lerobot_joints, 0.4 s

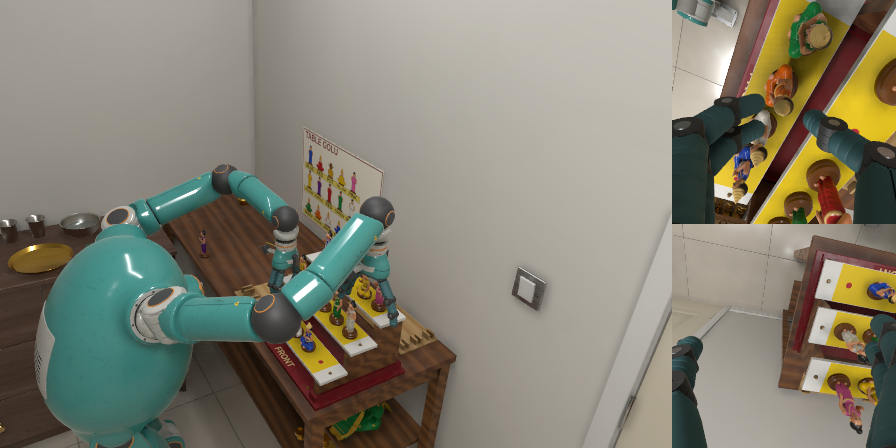R joints 126 92 -81 80 109 -115 -85, 441 -443 1205, 1 1 -100, -24 97 0, 126, tips 0 -75 145, 12 75 146, -12 74 146. L joints 125 28 -82 88 -70 85 107, 414 -86 1037, 2 0 -100, 93 38 1, 30, tips 0 24 146, 12 -23 147, -12 -23 146. Torso joints 454. Base. Camera -173 -1219 1907, 49 75 -45, 85 -53 5
{"right_j1.pos": 125.5, "right_j2.pos": 92.0, "right_j3.pos": -80.6, "right_j4.pos": 80.0, "right_j5.pos": 108.8, "right_j6.pos": -115.2, "right_j7.pos": -84.8, "right_grip.pos": 100, "right_thumb_x.pos": 0.0, "right_thumb_y.pos": -75.2, "right_thumb_z.pos": 145.3, "right_index_x.pos": 11.5, "right_index_y.pos": 74.6, "right_index_z.pos": 146.4, "right_middle_x.pos": -11.5, "right_middle_y.pos": 74.3, "right_middle_z.pos": 146.5, "left_j1.pos": 124.5, "left_j2.pos": 28.0, "left_j3.pos": -82.1, "left_j4.pos": 87.6, "left_j5.pos": -69.9, "left_j6.pos": 85.0, "left_j7.pos": 106.9, "left_grip.pos": 24, "left_thumb_x.pos": 0.0, "left_thumb_y.pos": 24.1, "left_thumb_z.pos": 145.5, "left_index_x.pos": 11.5, "left_index_y.pos": -22.9, "left_index_z.pos": 147.0, "left_middle_x.pos": -11.5, "left_middle_y.pos": -22.7, "left_middle_z.pos": 146.2, "t1.pos": 454.0, "forward.pos": 0.0, "left.pos": 0.0, "turn_left.pos": 0.0}

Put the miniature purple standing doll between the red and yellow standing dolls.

{"right_j1.pos": 125.5, "right_j2.pos": 92.0, "right_j3.pos": -80.5, "right_j4.pos": 80.1, "right_j5.pos": 108.8, "right_j6.pos": -115.2, "right_j7.pos": -84.7, "right_grip.pos": 100, "right_thumb_x.pos": 0.0, "right_thumb_y.pos": -75.9, "right_thumb_z.pos": 144.8, "right_index_x.pos": 11.5, "right_index_y.pos": 74.5, "right_index_z.pos": 146.5, "right_middle_x.pos": -11.5, "right_middle_y.pos": 74.2, "right_middle_z.pos": 146.5, "left_j1.pos": 122.6, "left_j2.pos": 39.5, "left_j3.pos": -81.3, "left_j4.pos": 99.7, "left_j5.pos": -70.3, "left_j6.pos": 85.3, "left_j7.pos": 104.1, "left_grip.pos": 24, "left_thumb_x.pos": 0.0, "left_thumb_y.pos": 24.4, "left_thumb_z.pos": 145.4, "left_index_x.pos": 11.5, "left_index_y.pos": -23.1, "left_index_z.pos": 146.9, "left_middle_x.pos": -11.5, "left_middle_y.pos": -22.4, "left_middle_z.pos": 146.1, "t1.pos": 453.9, "forward.pos": 0.2, "left.pos": 0.3, "turn_left.pos": 0.0}
